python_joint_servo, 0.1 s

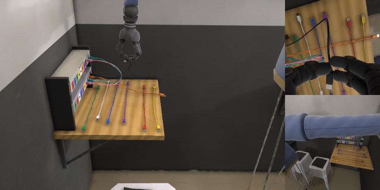R joints 90 77 -102 90 -75 -3 -60, 674 -730 1079, 6 -3 -100, -95 29 -7, 0, tips 0 -14 159, 15 4 159, -15 12 161. Torso joints 932. Base. Camera 593 594 1557, 0 -88 -47, -100 -1 1
arm.servo_j([1.578, 1.339, -1.784, 1.568, -1.307, -0.052, -1.049])
arm.gripper.move(0.000)
arm.move_thumb(0.000, -0.014, 0.159)
arm.move_index(0.015, 0.004, 0.159)
arm.move_middle(-0.015, 0.012, 0.161)
torso.move(0.932)
base.move(0.000, 0.000, 0.000)

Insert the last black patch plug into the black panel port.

arm.servo_j([1.565, 1.277, -1.752, 1.491, -1.340, -0.033, -0.791])
arm.move_thumb(0.000, -0.008, 0.155)
arm.move_index(0.015, 0.000, 0.157)
arm.move_middle(-0.015, 0.004, 0.157)
